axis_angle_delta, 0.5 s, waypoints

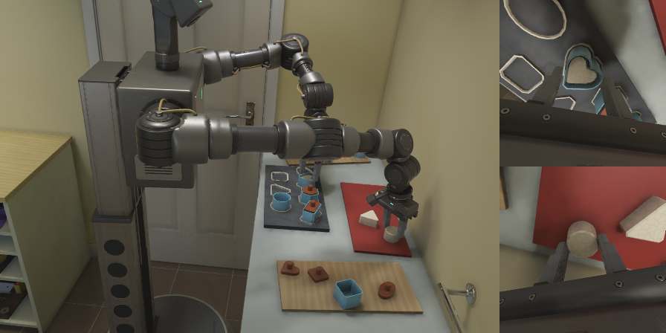R 715 -114 904, 12 7 -99, -48 88 0, 44. L 497 158 927, -1 0 -100, 58 -82 0, 56. Base. Camera 233 -1112 1647, 4 88 -48, 100 -2 5

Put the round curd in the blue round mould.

right position: -5.2 2.1 6.6; rotation: -0.02 0.00 1.00 4.9; gripper: 4.4
left position: 4.4 4.8 2.5; rotation: 0.57 -0.78 0.26 5.1
